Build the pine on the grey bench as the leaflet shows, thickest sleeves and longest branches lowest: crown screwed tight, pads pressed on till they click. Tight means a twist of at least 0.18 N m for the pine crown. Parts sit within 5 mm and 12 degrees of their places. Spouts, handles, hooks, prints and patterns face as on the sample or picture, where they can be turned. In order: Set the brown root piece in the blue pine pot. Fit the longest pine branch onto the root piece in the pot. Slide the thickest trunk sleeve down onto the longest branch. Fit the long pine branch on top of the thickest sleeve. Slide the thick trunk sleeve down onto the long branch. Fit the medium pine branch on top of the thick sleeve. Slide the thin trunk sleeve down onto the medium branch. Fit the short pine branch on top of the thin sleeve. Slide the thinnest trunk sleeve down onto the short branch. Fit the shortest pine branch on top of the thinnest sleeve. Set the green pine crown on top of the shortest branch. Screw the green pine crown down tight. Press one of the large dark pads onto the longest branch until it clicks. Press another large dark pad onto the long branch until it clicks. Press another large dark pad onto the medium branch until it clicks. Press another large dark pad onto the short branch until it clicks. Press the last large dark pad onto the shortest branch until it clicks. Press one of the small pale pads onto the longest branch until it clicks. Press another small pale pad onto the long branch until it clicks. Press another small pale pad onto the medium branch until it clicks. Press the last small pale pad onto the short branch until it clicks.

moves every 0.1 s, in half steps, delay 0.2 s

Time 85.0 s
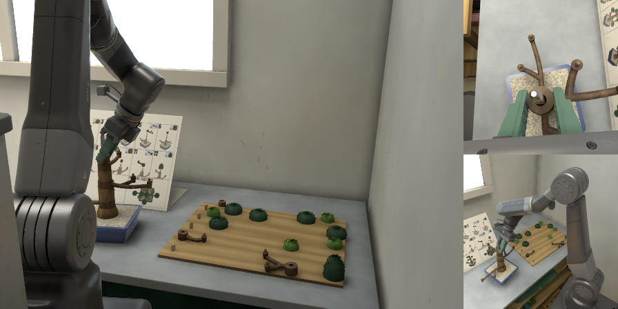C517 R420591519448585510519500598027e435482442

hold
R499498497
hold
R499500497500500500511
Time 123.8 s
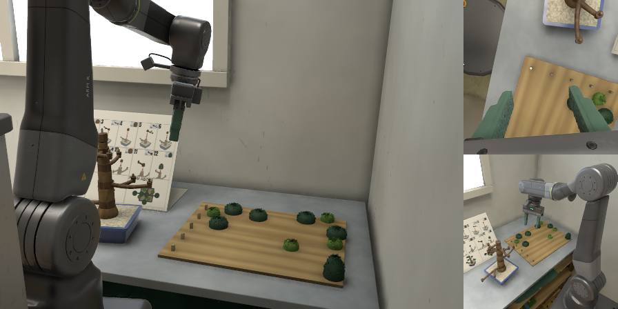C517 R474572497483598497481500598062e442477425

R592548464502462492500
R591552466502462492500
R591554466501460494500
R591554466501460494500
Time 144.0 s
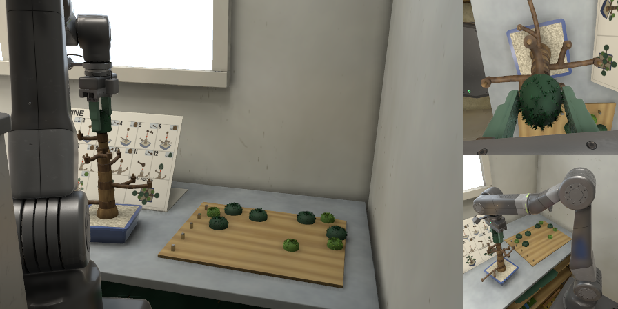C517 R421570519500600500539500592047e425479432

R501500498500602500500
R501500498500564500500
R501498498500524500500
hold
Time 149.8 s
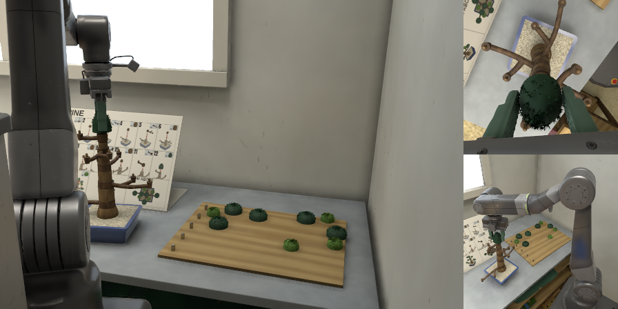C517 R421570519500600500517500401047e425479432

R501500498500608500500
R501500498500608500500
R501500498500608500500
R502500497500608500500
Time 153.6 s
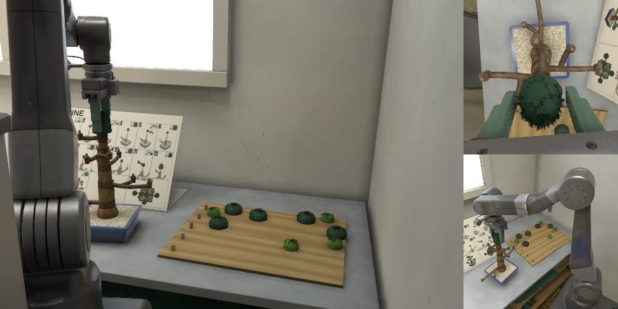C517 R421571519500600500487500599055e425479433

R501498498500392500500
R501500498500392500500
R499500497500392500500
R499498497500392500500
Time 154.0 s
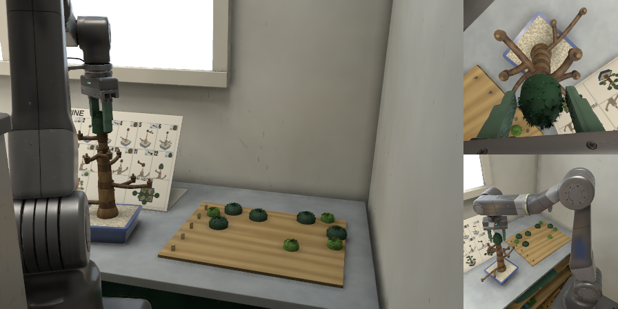C517 R421571519500600500419500559055e425479433

R501498498500392500500
R501498498500392500500
R501500498500392500500
R501498498500392500500
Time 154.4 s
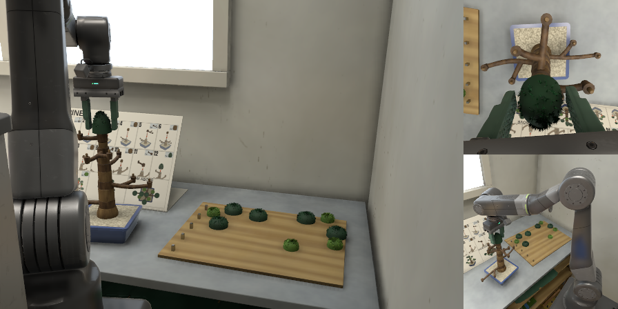C517 R421571519500600500401500483055e425479433

R501498498500392500500
R501498498500392500500
R501500498500392500500
R501500498500392500500
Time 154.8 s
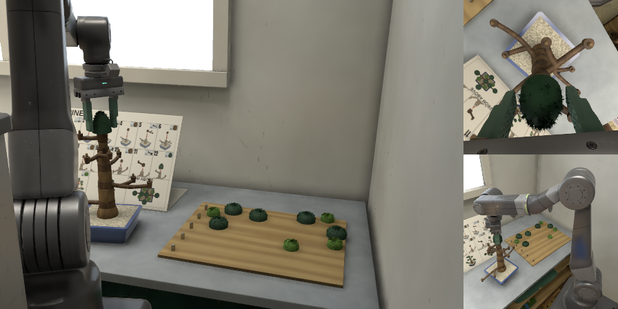C517 R421571519500600500444500417055e425479433

R499498497500392500500
R499498497500392500500
R501498498500392500500
R501500498500394500500
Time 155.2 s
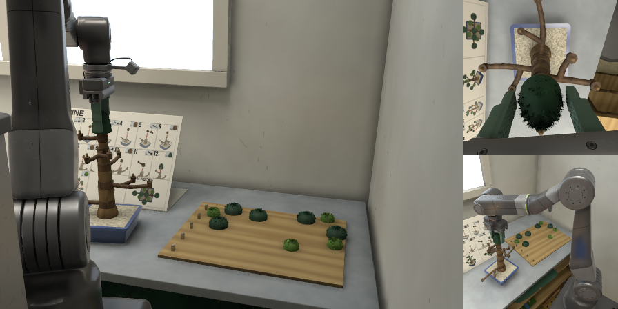C517 R421571519500600500520500402055e425479433

R501500498500394500500
R501498498500392500500
R501498498500392500500
R499498497500416500500
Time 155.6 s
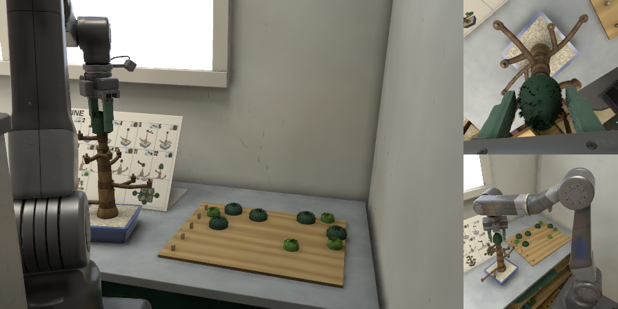C517 R421571519500600500584500446055e425479433

R499500497502458501500
hold
R501498498500500500500
R501498498
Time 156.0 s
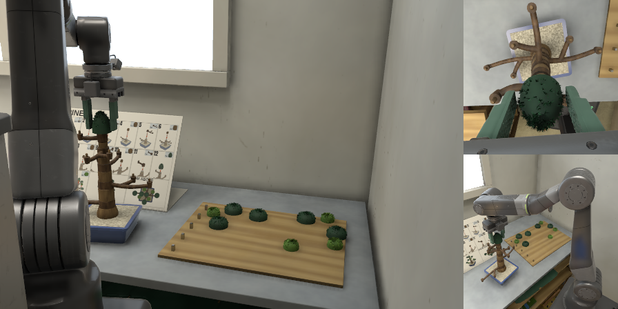C517 R421571519500600500598500482055e425479433

hold
R501498498500500500489
hold
hold
hold
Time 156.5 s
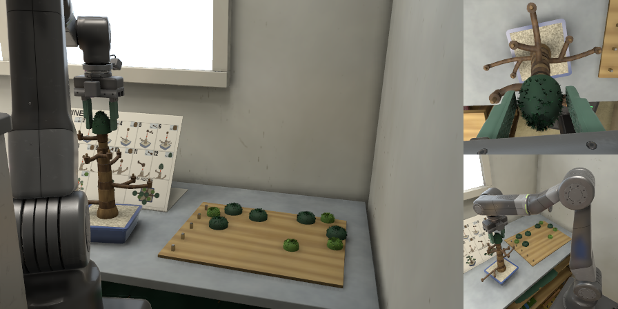C517 R421571519500600500598500482055e425479433

hold
hold
R501500498500524500495
R501500498500566500500
R501500498500598500500
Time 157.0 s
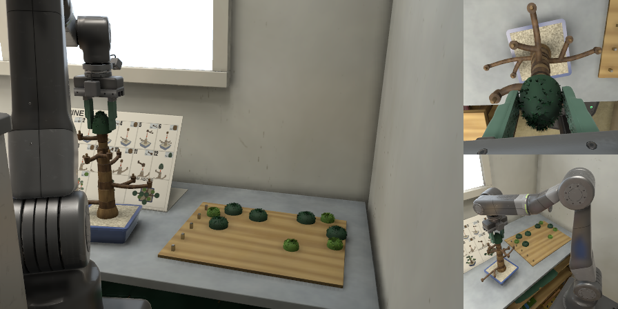C517 R421571519500600500598500480047e425479433

R501500498500608500500
R501500498500608500500
R501500498500608500500
R501500498500608500500
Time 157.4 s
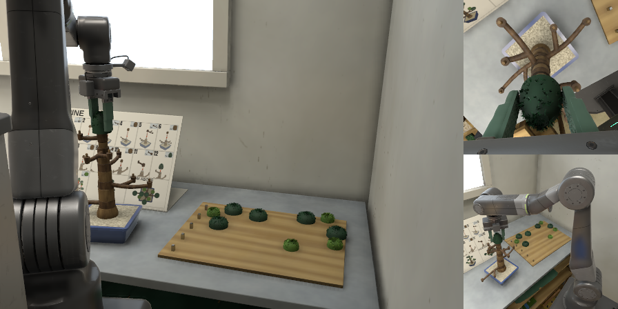C517 R421571519500600500562500421047e425479433

R501500498500608500500
R501500498500608500500
R501500498500608500500
R501500498500608500500
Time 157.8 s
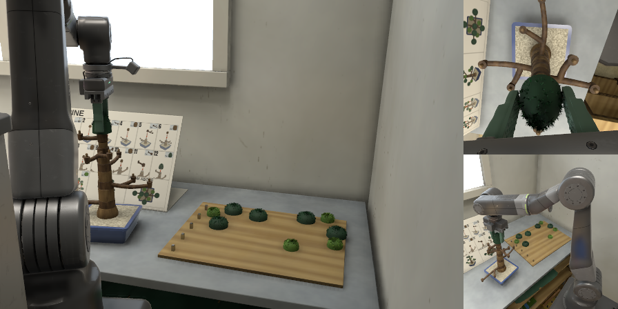C517 R421571519500600500486500401047e425479433

R501500498500608500500
R501500498500608500500
R501500498500608500500
R501500498500608500500
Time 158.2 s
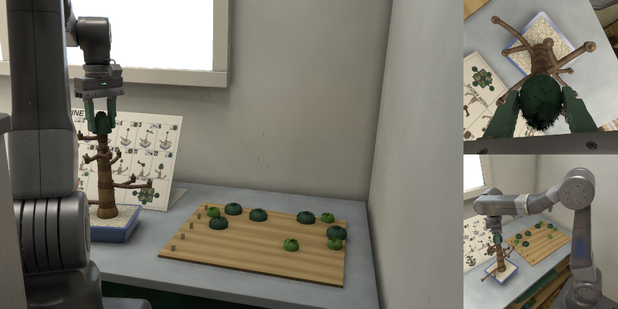C517 R421571519500600500419500441047e425479433

R501500498500608500500
R501500498500608500500
R501500498500608500500
R501500498500608500500
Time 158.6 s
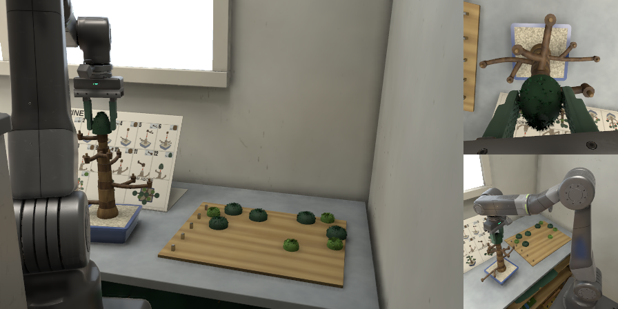C517 R421571519500600500401500517047e425479433

R501500498500608500500
R501500498500608500500
R501500498500608500500
R501500498500608500500
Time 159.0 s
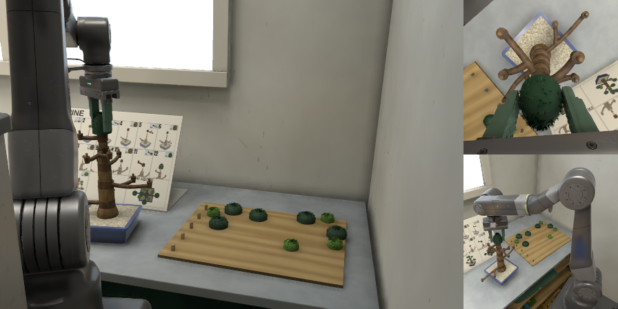C517 R421571519500600500444500583047e425479433

R501500498500608500500
R501500498500608500500
R501500498500608500500
R502500497500608500500
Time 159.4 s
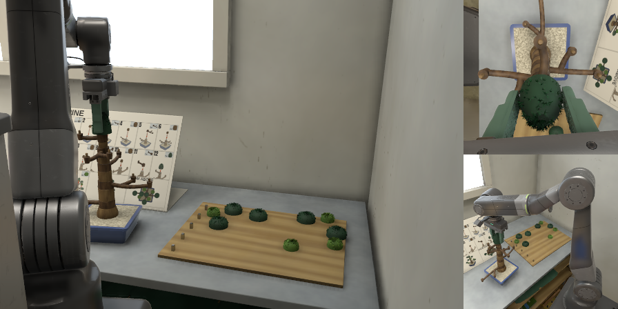C517 R421572519500600500520500598047e425479433

R502500497500608500500
R502500497500584500500
R502500497500542500500
hold
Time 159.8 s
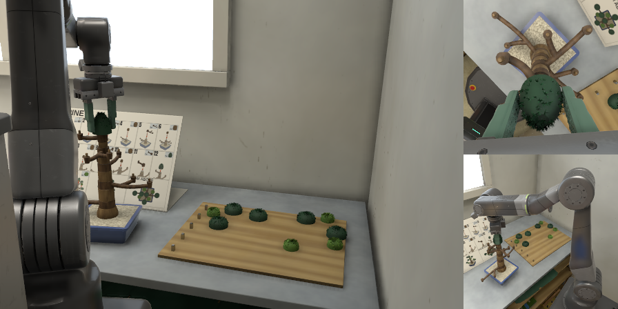C517 R421572519500600500583500555047e425479433

hold
R502500497500500500510
R502500497500500500508
hold
hold
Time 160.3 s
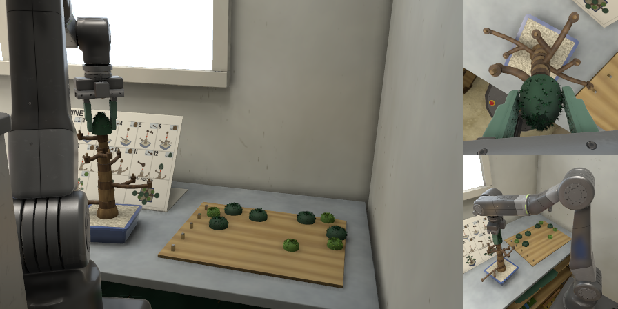C517 R421572519500600500589500546047e425479433

hold
hold
R500498500500492500500
R498498499500452500500
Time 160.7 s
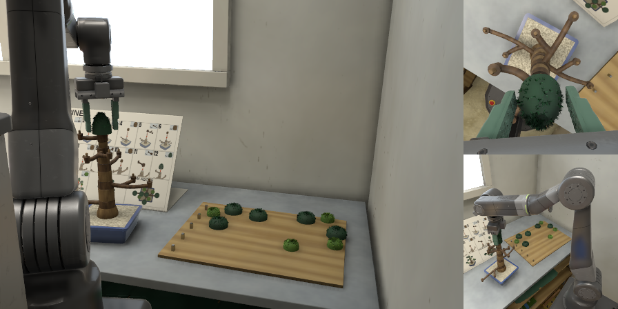C517 R421572519500600500589500546055e425479433

R499498497500412500500
R501498498500392500500
R501498498500388500500
R501498498500388500500
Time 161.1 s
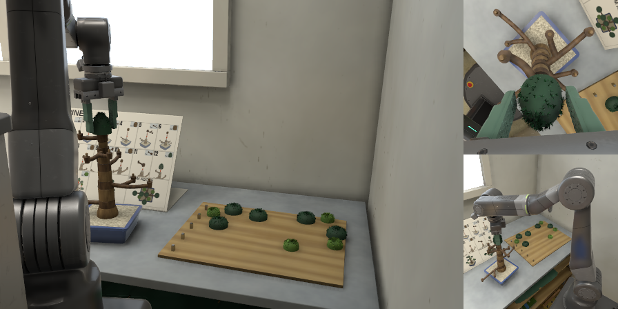C517 R421572519500600500552500585055e425479433

R501498498500388500500
R501498498500390500500
R501498498500390500500
R499498497500388500500
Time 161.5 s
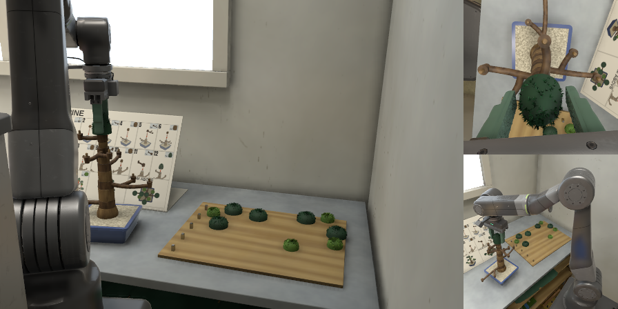C517 R421572519500600500473500596055e425479433

R499498497500388500500
R501500498500388500500
R501500498500388500500
R501498498500388500500
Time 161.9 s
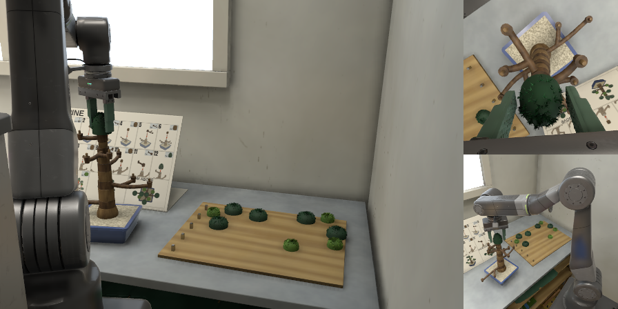C517 R421572519500600501411500545055e425479433

R501498498500388500500
R501498498500390500500
R501498498500390500500
R499498497500388500500
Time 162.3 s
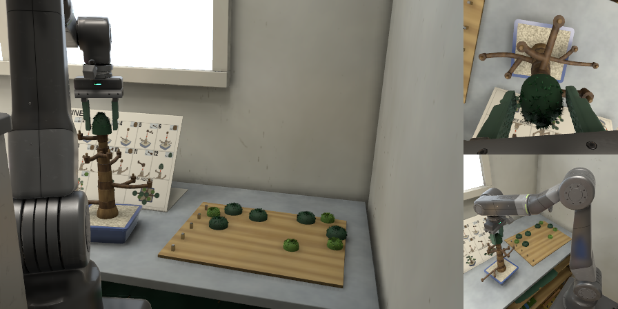C517 R421572519500600500407500465055e425479433

R499498497500388500500
R501498498500388500500
R501498498501388498500
R501498498501388498500
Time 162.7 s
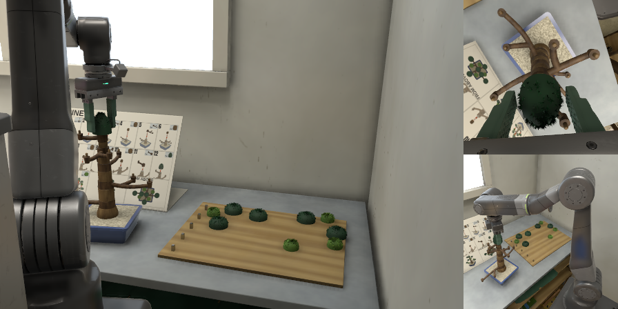C517 R421571519500600500463500407055e425479433

R501498498500388500500
R501498498500390500500
R501500498500390500500
R499498497500388500500
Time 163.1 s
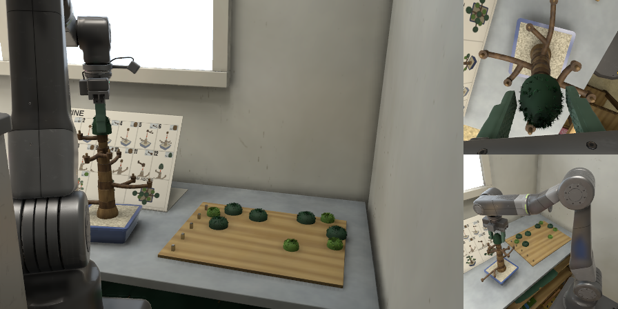C517 R421571519500600500543500410055e425479433

R499498497500388500500
R501498498500388500500
R501498498500396500500
R501498498500434500500
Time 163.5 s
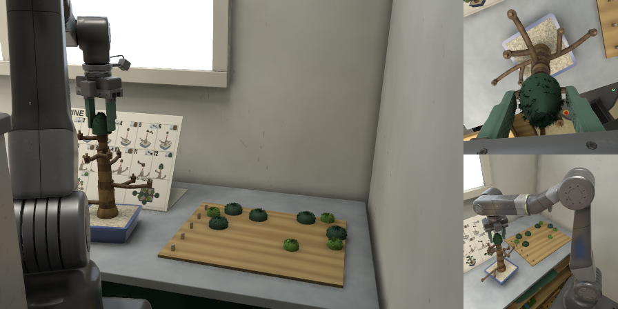C517 R421571519500600500596500471055e425479433

hold
hold
hold
R501500498502500501485
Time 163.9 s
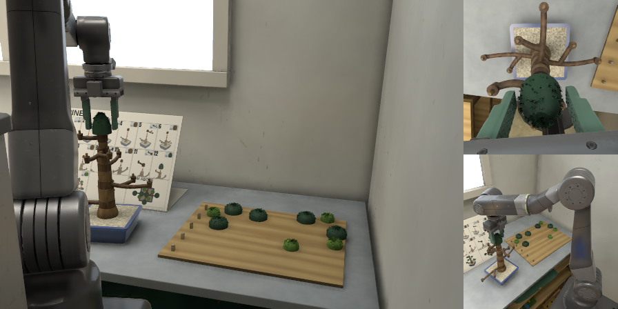C517 R421571519500600500600500500055e425479433

hold
hold
hold
hold
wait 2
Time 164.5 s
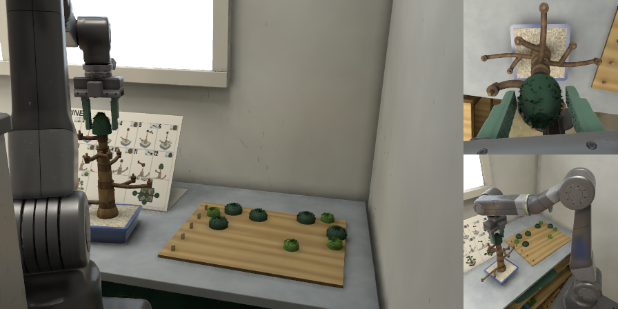C517 R421571519500600501600500500055e425479432

hold
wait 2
R502502497500506500490
R502510497500518500500
R501514498500544500500
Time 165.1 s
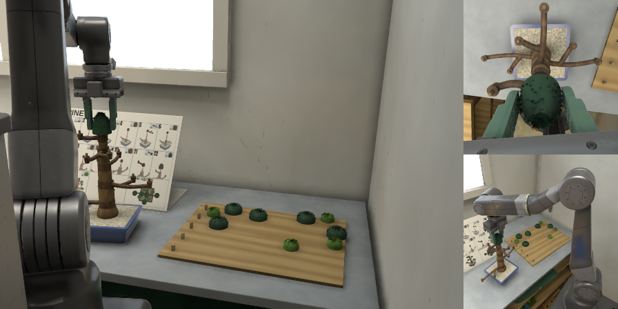C517 R421571519500600501600500500047e425479432

R501516498499578502500
R501516498499602502500
R501516498499610502500
R501516498499610502500
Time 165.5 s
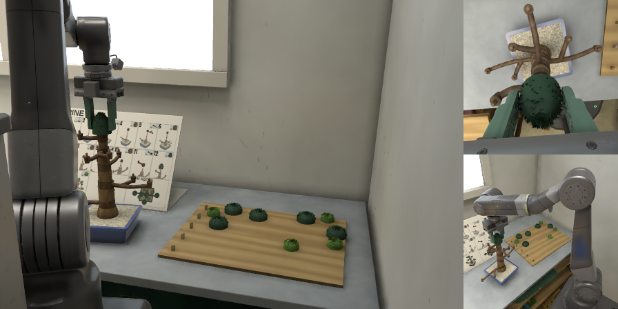C517 R421571519500600501591500459047e425479433

R501516498499610502500
R501516498499612502500
R501516498499612502500
R501516498500610500500
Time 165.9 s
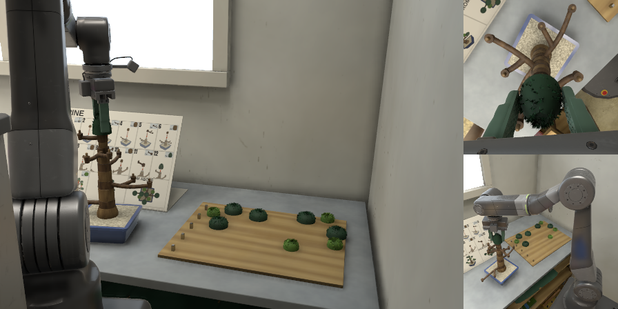C517 R421571519500600500533500406047e425479433

R501516498500610500500
R501516498500612500500
R501516498500612500500
R501516498500612500500
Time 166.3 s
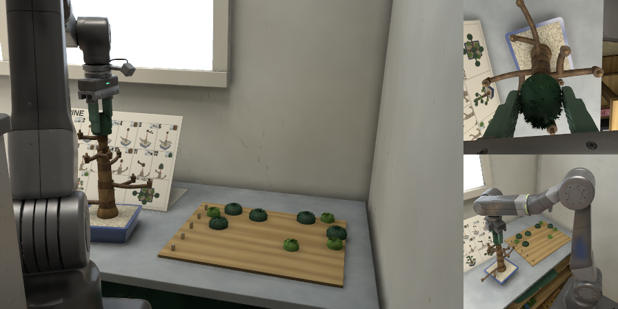C517 R421571519500600500454500411047e425479433

R501516498500610500500
R501516498500610500500
R501516498500612500500
R501516498500612500500
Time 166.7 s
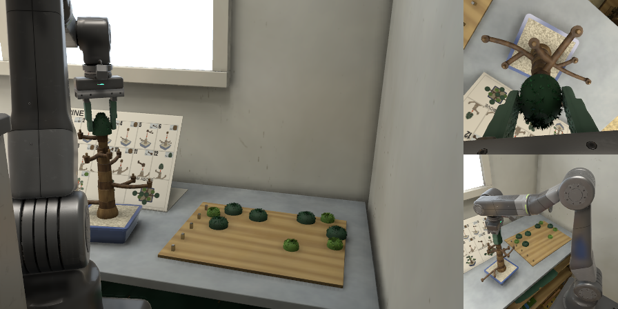C517 R421572519500600500404500472047e425479433

R501516498499610502500
R501516498499610502500
R501516498499612502500
R501516498499612502500
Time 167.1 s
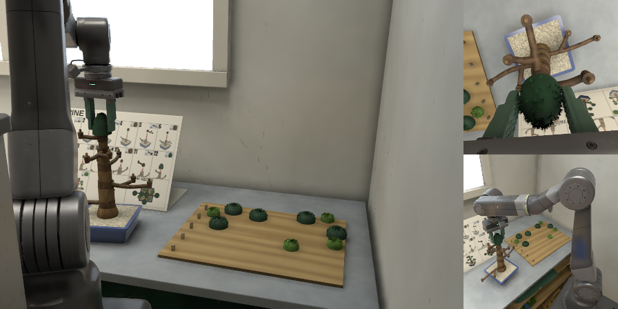C517 R421572519500600500414500551047e425479433

R501516498499612502500
R501516498500612500500
R501516498500612500500
R501516498500606500500
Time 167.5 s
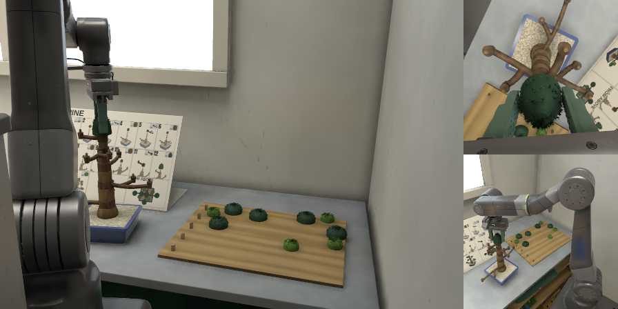C517 R421572519500600500477500597047e425479433

R501516498500594500500
R501516498500576500500
R502514497500562500500
R502514497499544502500
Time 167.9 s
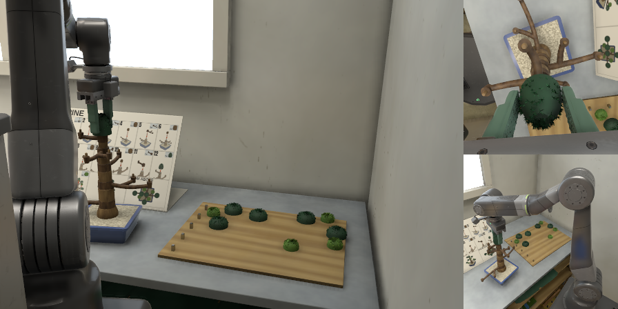C517 R421572519500600500545500589047e425479433

hold
R501512498498512499500
R501512498
hold
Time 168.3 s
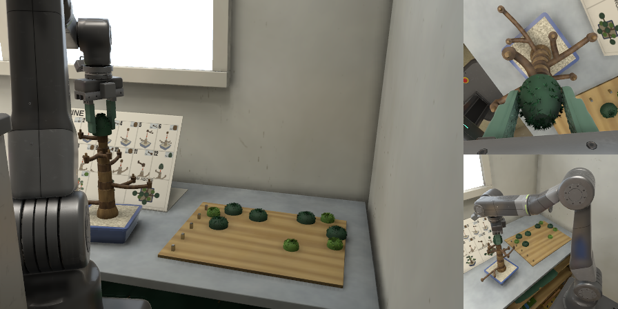C517 R421572519499600500563500578046e425479433

R501508498
R501500498
R501496498
hold
hold
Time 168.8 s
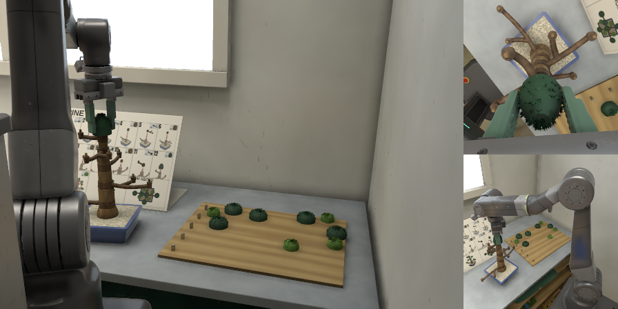C517 R421572519500600500564500577046e425479433

hold
R501494498
R502492497
hold
hold
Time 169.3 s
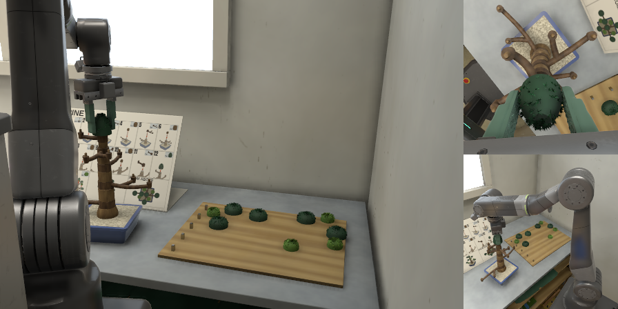C517 R421572519500600500565500576046e425479433

R502490497500502500511
R502488497
hold
hold
hold
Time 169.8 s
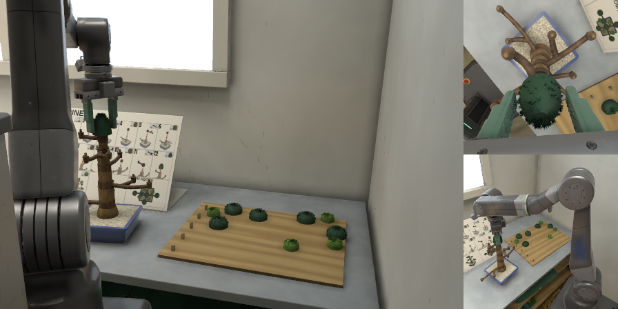C517 R421571519500600500565500576057e425479432

hold
hold
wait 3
R499502497
hold
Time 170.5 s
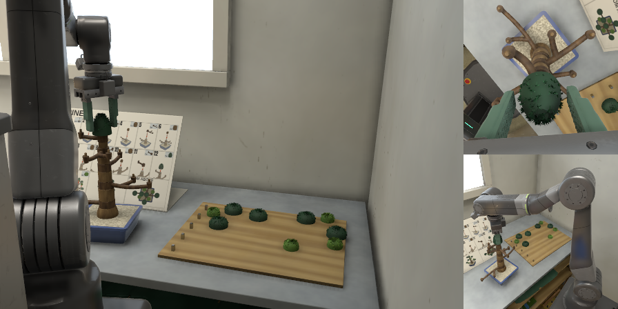C517 R421571519500600500566500576057e425479433

hold
hold
R501484498
R501464498
R501438498
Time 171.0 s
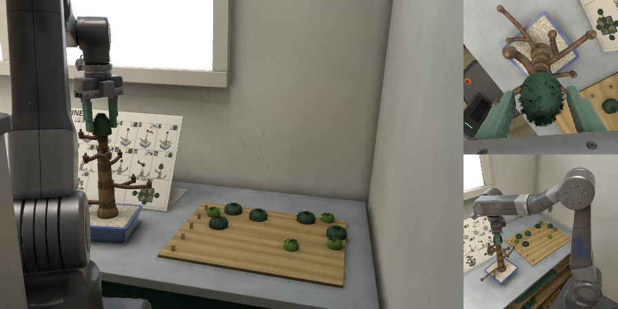C517 R421570519500600500566500576057e425479432

R501422498
R514428499
R531444502501498503500
R559468507502490504500
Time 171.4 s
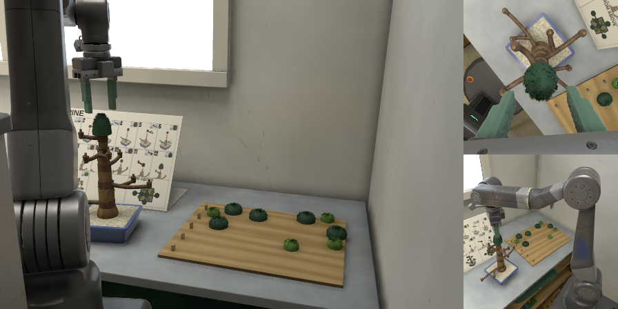C517 R422556519500600500566500576057e427477429

R582488512504482505500
R595514513504474505500
R596536511505470508511
R590556510505468510500
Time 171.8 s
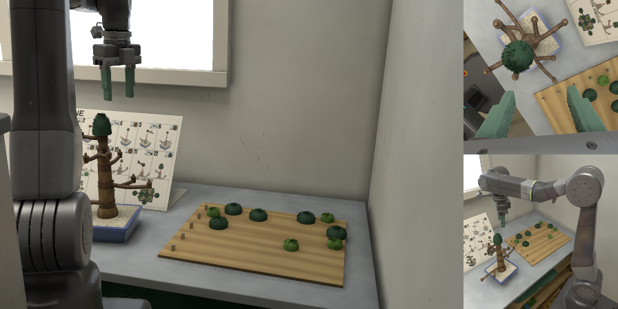C517 R438553521497600502556500583057e431477429

R582566507505466510500
R573576507504466509500
R569580506504466509500
R565584504504466509500
